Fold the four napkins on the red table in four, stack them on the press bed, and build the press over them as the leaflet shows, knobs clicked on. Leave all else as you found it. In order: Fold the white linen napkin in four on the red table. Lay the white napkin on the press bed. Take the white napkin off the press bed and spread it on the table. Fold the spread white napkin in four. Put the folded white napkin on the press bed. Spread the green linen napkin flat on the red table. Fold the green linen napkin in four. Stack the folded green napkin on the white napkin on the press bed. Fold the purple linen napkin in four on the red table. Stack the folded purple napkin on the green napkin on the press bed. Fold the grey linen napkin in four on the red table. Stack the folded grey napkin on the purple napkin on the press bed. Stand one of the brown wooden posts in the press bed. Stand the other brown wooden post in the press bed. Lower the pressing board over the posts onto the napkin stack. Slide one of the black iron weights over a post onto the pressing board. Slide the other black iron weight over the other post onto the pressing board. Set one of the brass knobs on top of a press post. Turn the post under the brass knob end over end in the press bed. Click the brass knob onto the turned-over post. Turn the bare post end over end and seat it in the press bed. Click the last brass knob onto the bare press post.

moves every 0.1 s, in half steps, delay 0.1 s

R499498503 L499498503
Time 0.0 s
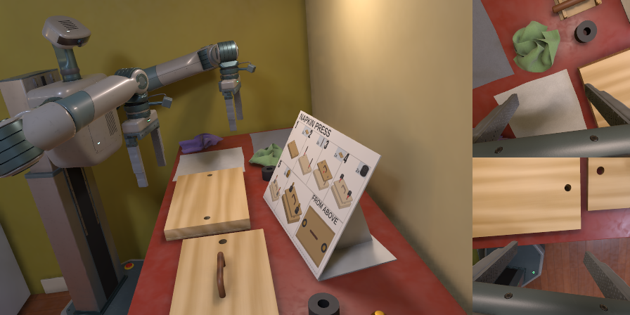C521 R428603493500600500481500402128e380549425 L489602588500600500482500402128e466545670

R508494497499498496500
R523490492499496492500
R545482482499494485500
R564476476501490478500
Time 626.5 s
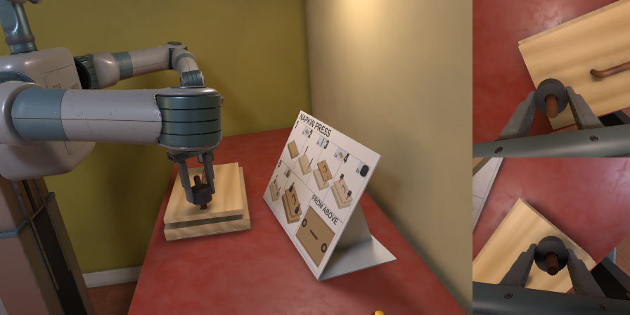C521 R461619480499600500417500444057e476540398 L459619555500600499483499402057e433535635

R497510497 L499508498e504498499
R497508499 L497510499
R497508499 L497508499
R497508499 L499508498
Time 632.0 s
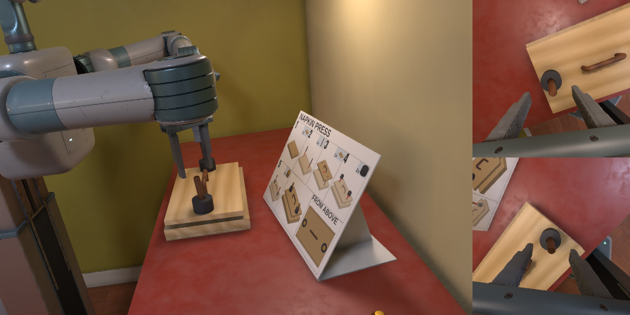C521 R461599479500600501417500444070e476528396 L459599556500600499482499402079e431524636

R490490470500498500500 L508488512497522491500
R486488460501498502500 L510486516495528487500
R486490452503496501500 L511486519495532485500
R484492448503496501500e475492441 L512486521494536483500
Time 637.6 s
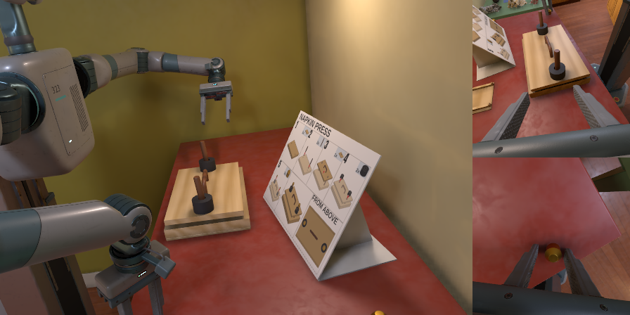C521 R437642391489599509432499427050e396541324 L469597592492564424401500510085e391536654

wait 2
R498500501500500500460
R498500501500500500460
R497500499500500500460
R497498499500500500490
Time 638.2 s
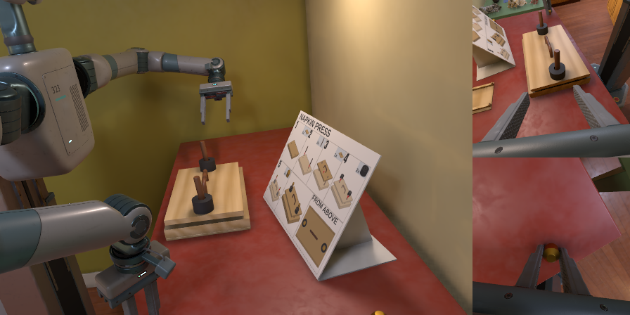C521 R437643391489599509432499427029e396541324 L469597592492564424401500510085e391536654

R497498499500500500490
R498498501500500500490
hold
R500500500
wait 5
R498480501
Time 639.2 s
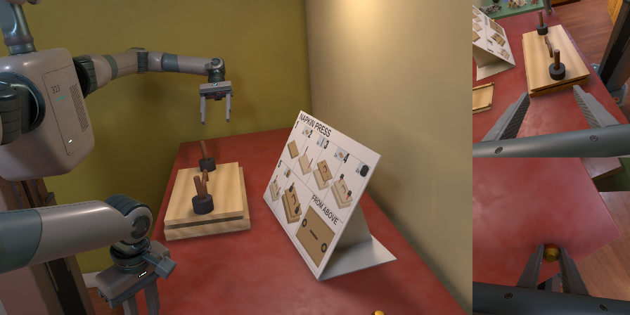C521 R438643391489599509432499427029e396541324 L469597592492564424401500510085e391536654

R498458501
R501434504
R503418508
R508414516500502500500
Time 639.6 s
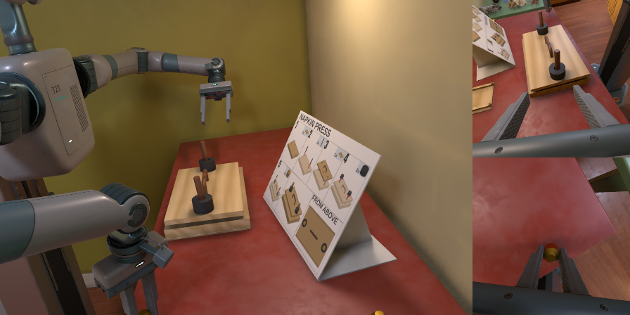C521 R438634391490599509432500427029e394539324 L469597592492564424401500510085e391536654

R512416530e520484502
R519422544500504500500e541488507
R525428559e563490512
R529432572500504500500e586488521
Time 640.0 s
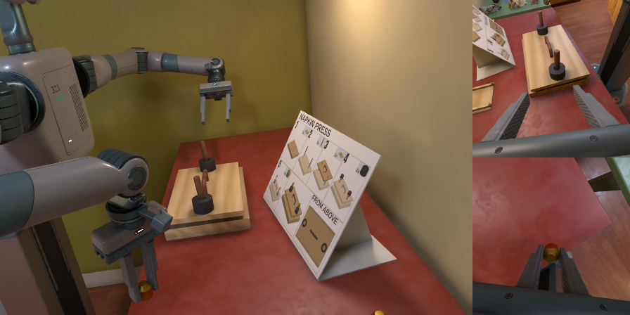C521 R441621398490599509430500428029e399537325 L469597592492564424401500510085e391536654

R531436583e598490527
R530440587500504500500
R529446590
R526452588502504499500
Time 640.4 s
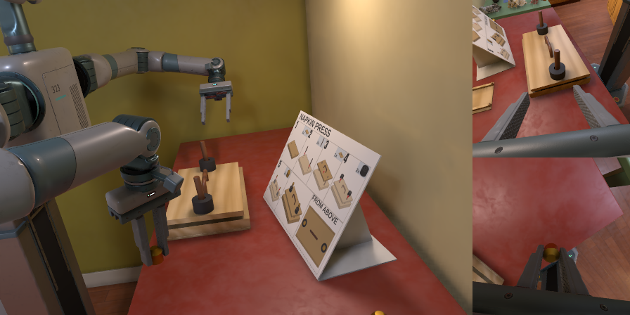C521 R446611412490599509429499430029e415535330 L469597592492564424401500510085e391536654

R524458587502504499500
R521460586502506499500
R522462588e602482562
R521464590500504500500e601482567
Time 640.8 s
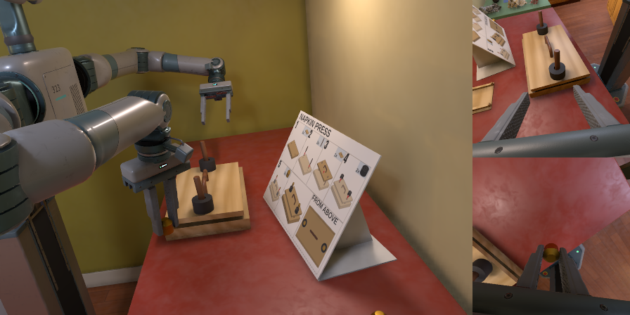C521 R451604426491599510427500432029e432534339 L469597592492564424401500510085e391536654

R519466593500504500500e599480574
R520468595e594482577
R518472595502504499500e589482581 Le506500500
R516476596502504499500e584486585
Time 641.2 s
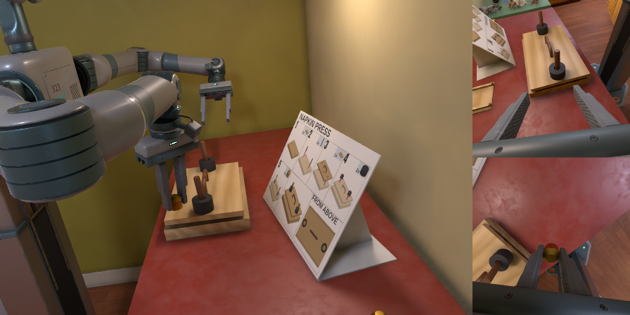C521 R454599442491599510426499433029e448530352 L469597592492564424401500510085e391536654

R517476598502504499500e580482591
R516482596502504499500 Le506496500
R516488596502504499500
R514494597502504499500
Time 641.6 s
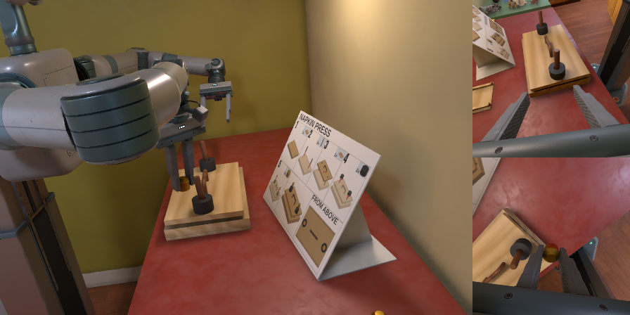C521 R457596458491599510424500435029e461527367 L469597592492564424401500510085e391535654

R514502595500504500500
R512508589500504500500
R511512581
R508512565502502499500
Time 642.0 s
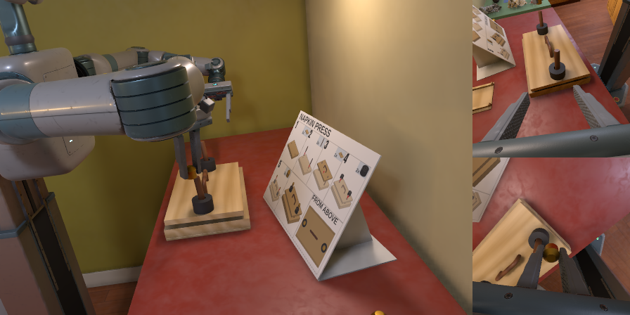C521 R460597474491599510423499436029e470528382 L469597592492564424401500510085e391535654

R504510549
R502506529
hold
hold
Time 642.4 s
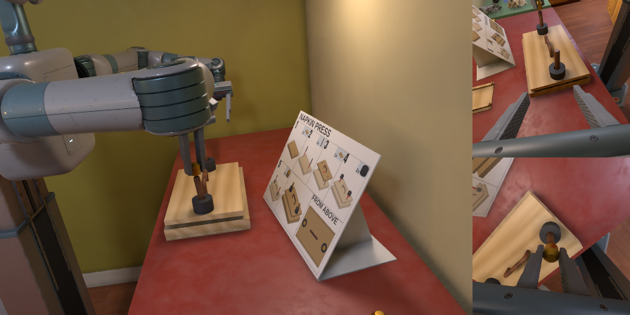C521 R461598480491599510423500437029e473529389 L469597592492564424401500510085e391535654

hold
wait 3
R496498495
hold
hold
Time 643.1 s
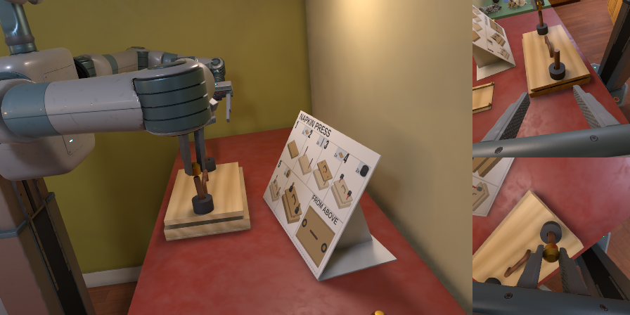C521 R461599480491599511423500437029e473529389 L469597592492564424401500510085e391535654

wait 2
R499502498
R500504500
R500508500
R497508499
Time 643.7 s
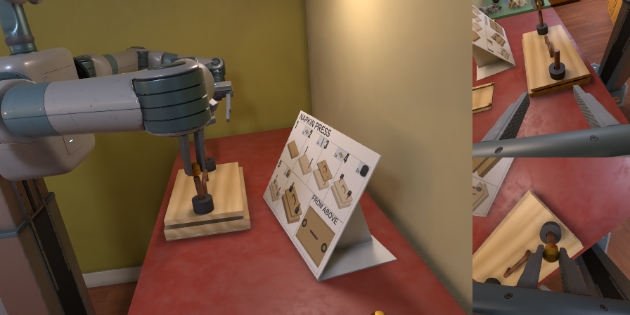C521 R461599480491599511423500437029e473530389 L469597592492564424401500510085e391535654

R497508499
R497508497
R499508498
R499508498
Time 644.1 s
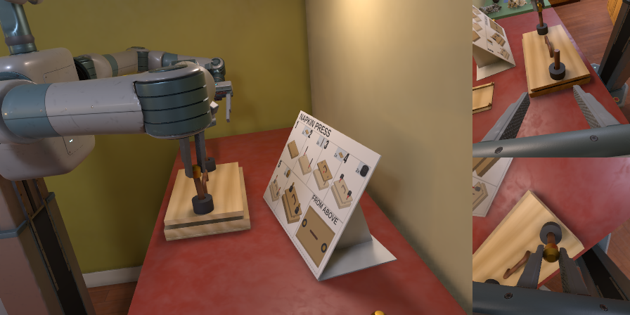C521 R461601480491599511423500437029e473531389 L469597592492564424401500510085e391535654

R499508498
R497508497
R497508497
R497506497
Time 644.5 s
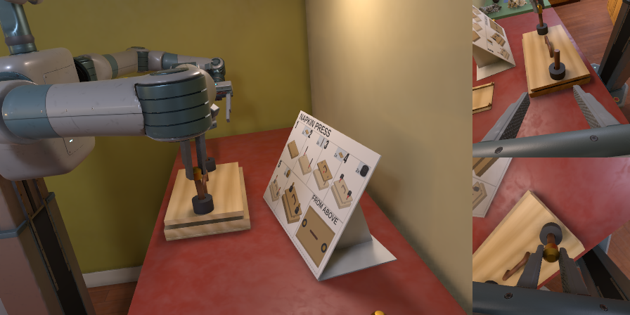C521 R461602480491599511423500437029e473532389 L469597592492564424401500510085e391535654

R497506499
R497506499
R497508499
R499508498
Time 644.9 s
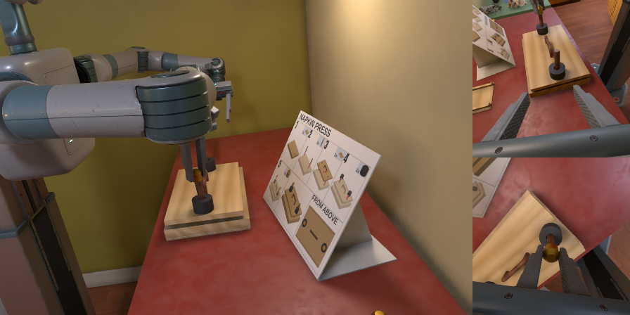C521 R461604480491599511423500437029e473533389 L469597592492564424401500510085e391535654

R499508498
R499508496
R497512497
R497498497
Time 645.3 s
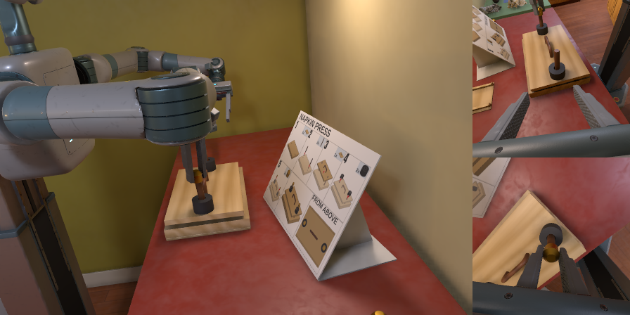C521 R461604481491599511423500437029e473534389 L469597592492564424401500510085e391535654

hold
hold
hold
hold
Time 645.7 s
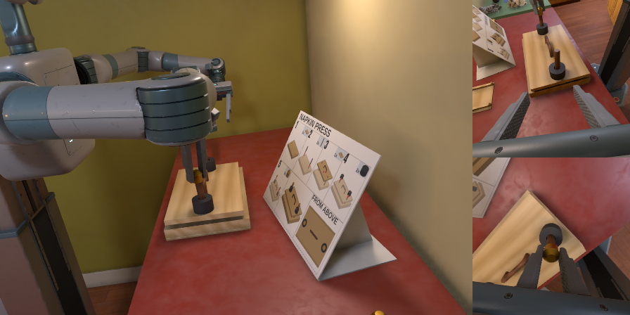C521 R461604480491599511423500437029e473534389 L469597592492564424401500510085e391535654

hold
R497502499
R499508498
R499514498
R497518497
R497522497
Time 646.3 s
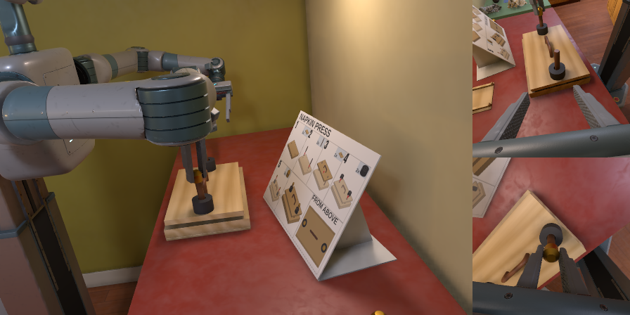C521 R461604481491599511423500437029e473534389 L469597592492564424401500510085e391535654

R496524495
hold
R496524495
R496526495
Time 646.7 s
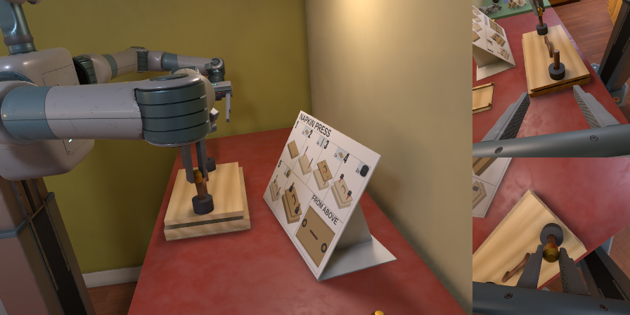C521 R461604481492599512423501437029e473534388 L469597592492564424401500510085e392535654

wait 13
R496528495
R496532495
R496534495
R496536495
R496538495
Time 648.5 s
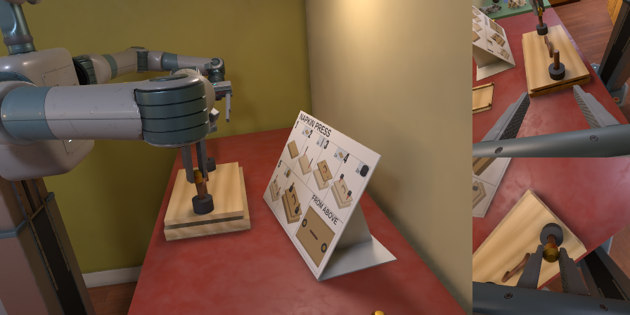C521 R461604481491599512423501437029e473534388 L468597592492564424401500510085e392535654

hold
hold
R498536494
R497538492
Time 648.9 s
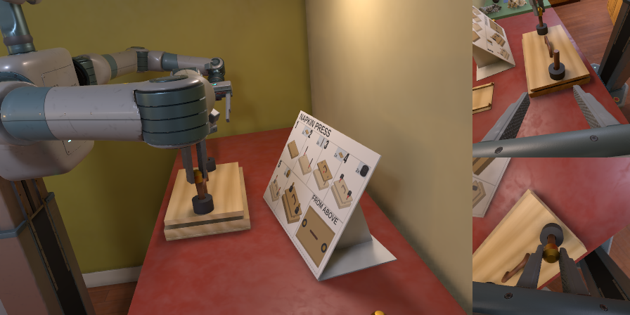C521 R461605481491599512423501437029e473535388 L469597592492564424401500510085e392535654

hold
R496538493
hold
hold
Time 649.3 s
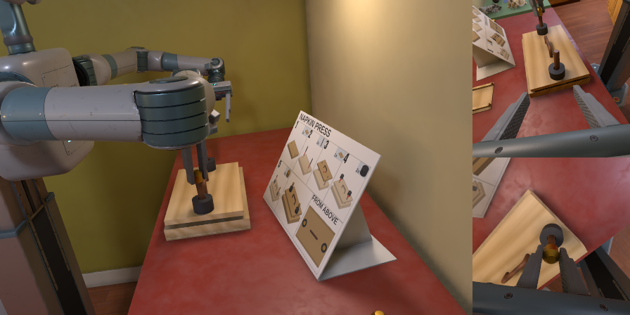C521 R461605481491599512423501437029e473535388 L469597592492564424401500510085e392535654

hold
R499512496500500500500
R496524495498500501500
R496522495
R494520496
R494516496
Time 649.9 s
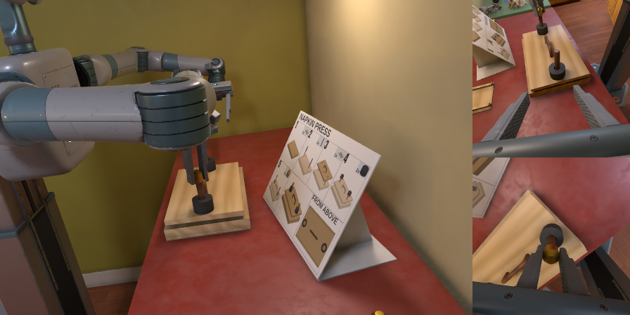C521 R461605481491599512423501437029e473535388 L469597592492564424401500510085e392535654

R496512495
hold
hold
hold
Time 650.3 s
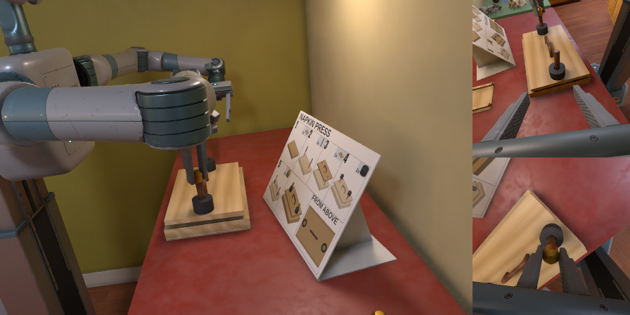C521 R461605481491599512423501437029e473535388 L469597592492564424401500510085e391535654

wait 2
R496510495
R496508495
R496504495
R497502497
R497498497
R497496497
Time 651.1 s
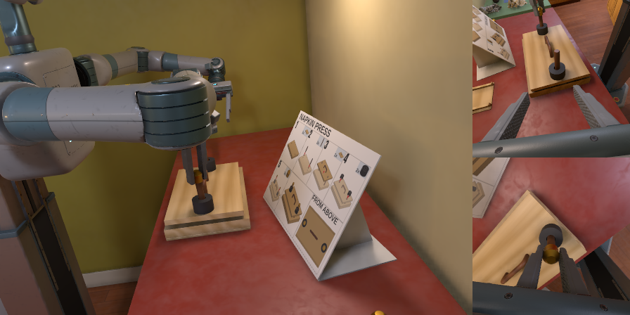C521 R461605480491599511423500437029e473535388 L469597592492564424401500510085e391535654

R497492497
R497490499
R497490499
R497490499
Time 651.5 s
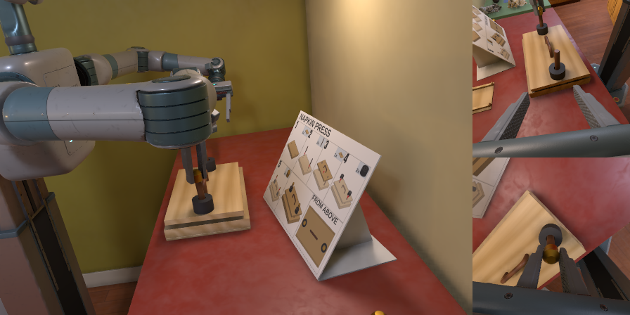C521 R461604480491599511423500437029e473534389 L469597592492564424401500510085e391535654

R497490499
R497490499
R497490499
R499490498
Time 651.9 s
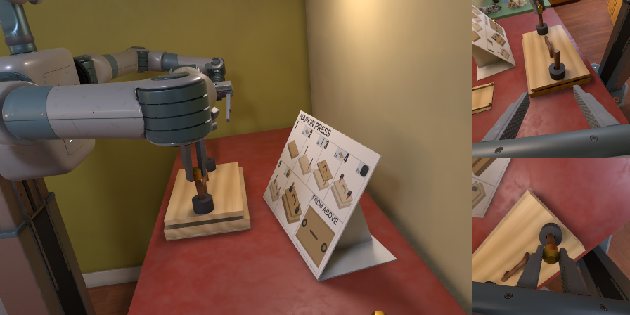C521 R461603480491599511423500437029e473533389 L469597592492564424401500510085e391535654

R499490498
R499490498
hold
R497494497
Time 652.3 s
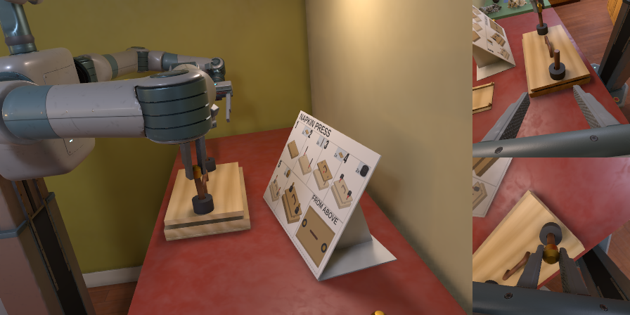C521 R461601480491599511423500437029e473532389 L469597592492564424401500510085e391535654

hold
hold
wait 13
R497496499
R497494499
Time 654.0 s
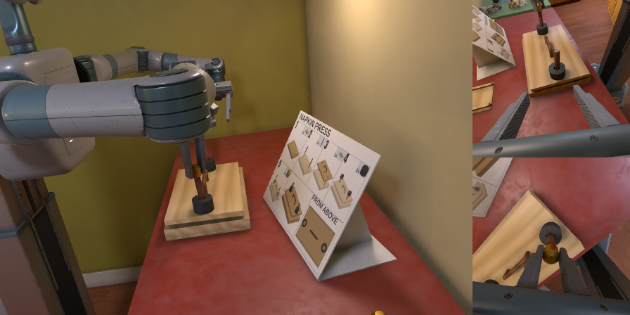C521 R461601480491599511423500437029e473532388 L469597592492564424401500510085e391535654

R499492498
hold
hold
hold
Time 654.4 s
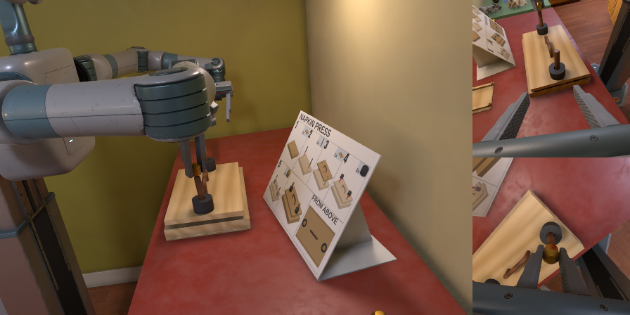C521 R461600480491599511423500437029e473532388 L469597592492564424401500510085e391535654

R497498499
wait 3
R497502497
R497506497
R497508497
R499508498
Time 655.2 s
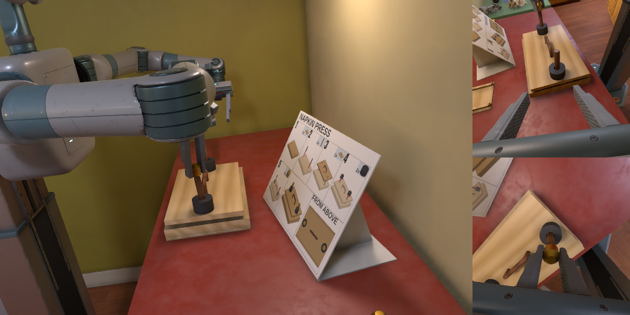C521 R461601480491599511423500437029e473532389 L469597592492564424401500510085e391535654

R499508498
R499508498
R497508499
R497506499
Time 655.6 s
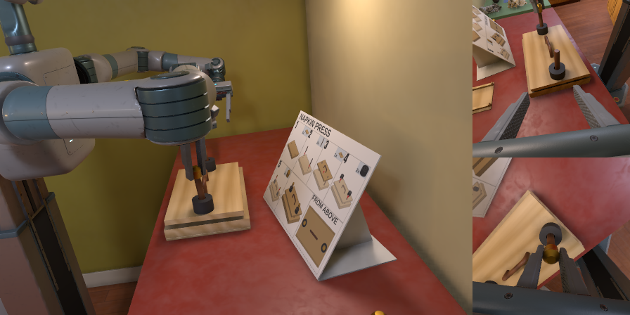C521 R461602480491599511423500437029e473533389 L469597592492564424401500510085e391535654

R497506499
R497506499
R497508499
hold
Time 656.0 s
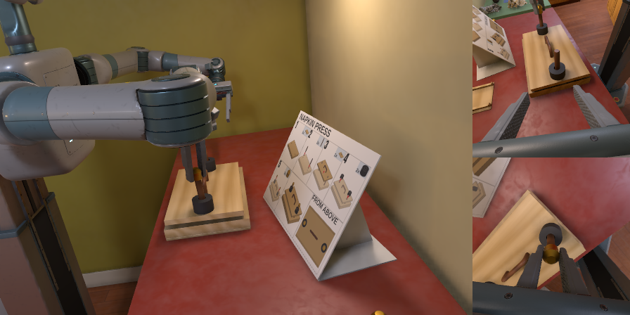C521 R461604480491599511423500437029e473534389 L469597592492564424401500510085e391535654

R499504496
hold
hold
hold
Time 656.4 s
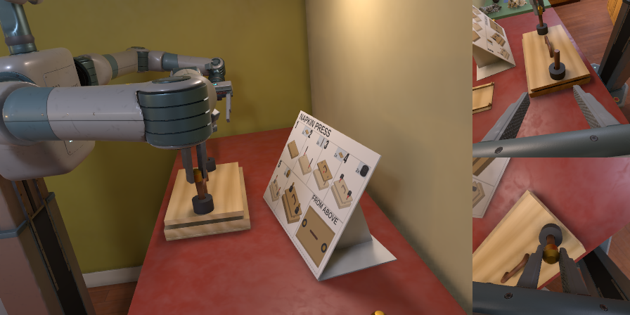C521 R461605480491599511423500437029e473535388 L469597592492564424401500510085e391535654

R497498499
hold
R500498500
R504500501
R506500500
R506500500
hold
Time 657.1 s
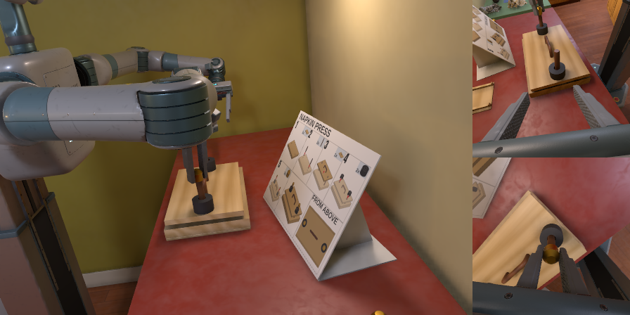C521 R462605481491599511423500437029e473535389 L469597592492564424401500510085e391535654

hold
hold
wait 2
R497502499
R497508499
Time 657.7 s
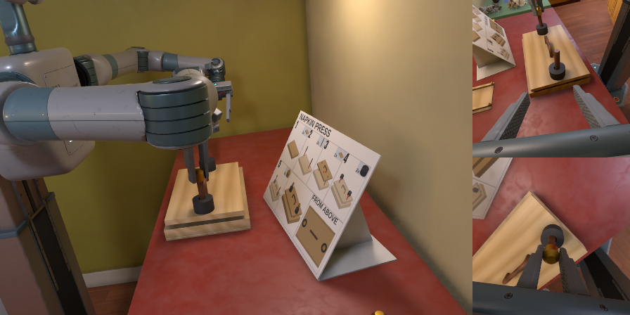C521 R462605481491599511423500437029e473535389 L469597592492564424401500510085e391535654

R497514499
R499516498
R499520496
R499524496
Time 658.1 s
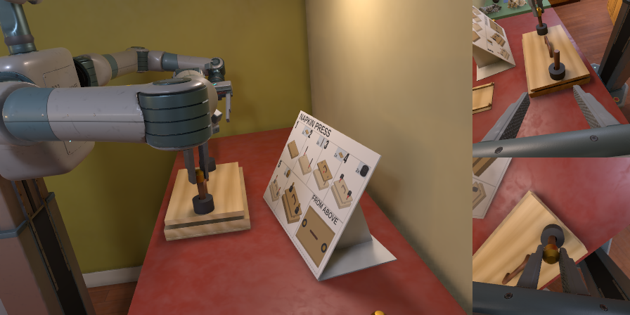C521 R462605481491599511423500437029e473536389 L469597592492564424401500510085e391535654

R499528496
hold
R501530496
hold
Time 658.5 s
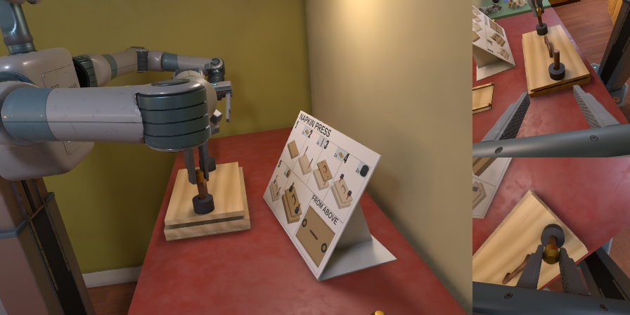C521 R462606481491599512423500437029e473536389 L469597592492564424401500510085e392535654

hold
hold
hold
hold
hold
hold
R498530494
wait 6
R496530495
hold
hold
R499508496
R496516495
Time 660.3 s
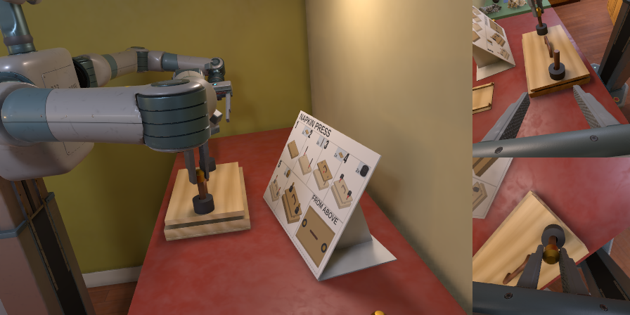C521 R462606481491599512423501437029e473536389 L469597592492564424401500510085e392535654

R496514495
R496508495
R496502495
R496498495
